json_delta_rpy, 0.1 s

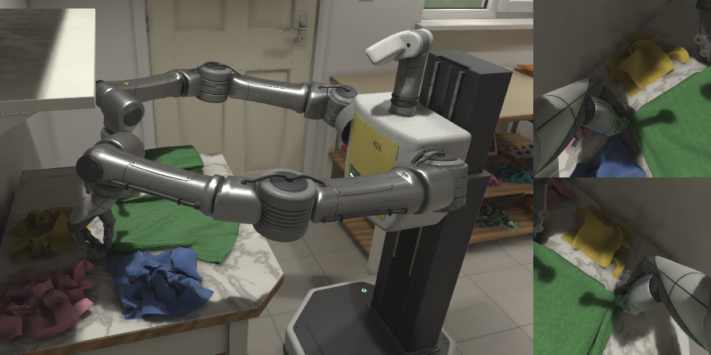R 768 -143 826, -25 2 -97, 96 -9 -25, 0, tips 18 48 132, 25 63 135, 6 61 134, -11 58 131. L 787 63 828, -25 2 -97, -96 8 25, 0, tips 18 -48 133, 25 -61 136, 6 -56 133, -11 -54 131. Base. Camera 739 922 1457, -30 -82 -49, -95 31 5

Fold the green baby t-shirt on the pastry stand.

{"left": {"rotation": {"roll": 0.2, "pitch": -0.4, "yaw": -0.5}, "thumb": {"thumb_x": -1.0, "thumb_y": 9.0, "thumb_z": 3.0}, "index": {"index_x": 0.0, "index_y": -5.0, "index_z": 2.0}, "middle": {"middle_x": 0.0, "middle_y": -3.0, "middle_z": 0.1}, "ring": {"ring_x": 0.0, "ring_y": -3.0, "ring_z": 0.0}}}
